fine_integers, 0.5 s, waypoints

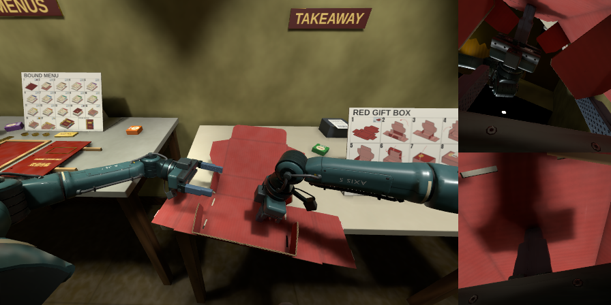R 434 27 17, 0 24 -97, -99 -12 -3, 0. L 460 178 103, 8 -99 -9, 99 9 -13, 110. Base. Head 17 34. Camera 112 25 454, 80 24 -56, 29 -96 0
43447,2667,1667,-22115,19519,2413,0,46021,17772,10331,11398,14078,-12044,11000,0,0,0,2934,5909

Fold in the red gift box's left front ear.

43172,2712,296,-22185,19570,2620,0,43512,17679,8765,12324,12875,-10711,11000,-7,-2,0,2933,5907
